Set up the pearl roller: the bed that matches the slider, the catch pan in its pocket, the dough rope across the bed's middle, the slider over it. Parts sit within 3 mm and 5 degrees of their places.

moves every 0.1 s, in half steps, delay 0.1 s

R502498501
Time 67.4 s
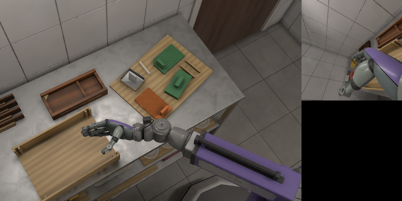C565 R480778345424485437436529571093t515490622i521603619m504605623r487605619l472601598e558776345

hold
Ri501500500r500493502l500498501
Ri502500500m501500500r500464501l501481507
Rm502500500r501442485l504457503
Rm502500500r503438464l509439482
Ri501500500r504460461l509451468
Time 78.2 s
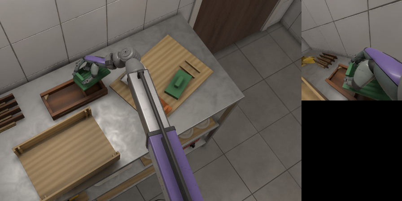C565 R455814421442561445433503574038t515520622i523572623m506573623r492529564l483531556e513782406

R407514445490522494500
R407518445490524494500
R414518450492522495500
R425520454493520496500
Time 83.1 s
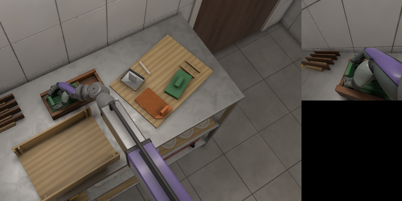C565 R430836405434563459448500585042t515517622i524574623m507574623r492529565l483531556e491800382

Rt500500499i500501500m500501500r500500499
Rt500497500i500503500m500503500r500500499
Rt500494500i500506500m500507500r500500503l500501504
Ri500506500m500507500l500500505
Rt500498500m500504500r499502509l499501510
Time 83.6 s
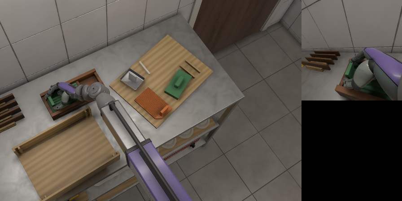C565 R430836405434563459448500585053t515512622i524579623m507580623r492529567l483531559e491800382

R501494498i500503500m500502500l500500505
R501474498t500498500i500504500m500503500r500501505l500501508
R501454498t500498500r500501503l500501506
R503444499r500501503
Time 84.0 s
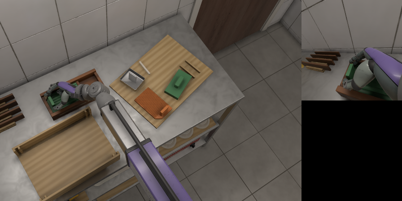C565 R429832405434563459448500585058t515511622i524584623m507584623r492530575l482531567e491796382

R503450499r500501503
R503468499l500501502
hold
hold
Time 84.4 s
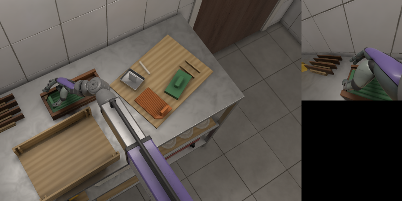C565 R430825405434563459448500585059t515511622i524584623m507584623r492532578l482532570e492791382

R500498500
hold
R507498500499502502500t500502500m500498500
R532496506500510500500t500505500i500497500m500494500
R561494515501522498500t500509500i500493500m500491500
R595492523501534498500t500511500i500490500m500489500
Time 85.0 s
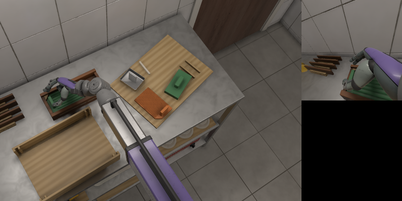C565 R433825406432563462451500587054t515513622i524583623m507581623r492532578l482532570e496790380

R615490528501542498500i500491500m500489500
R630490531502546497500i500493500m500495500
R632490532502548497500t500503500i500492500m500495500
R633490533502548497500t500504500i500493500m500496500
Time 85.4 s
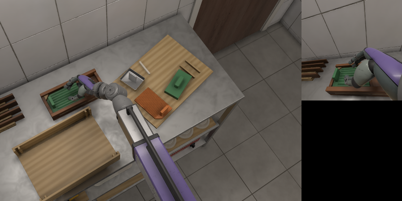C565 R455824413426564482476500597033t515523622i524572623m507570623r492532578l482532570e513788372

R630490534500548496500
R628490534500548496500t500504500
R629490535500548496500t500502499i500498499m500498499
R628490534500548496500t500507498i499496499m500496499r500499497l501500498
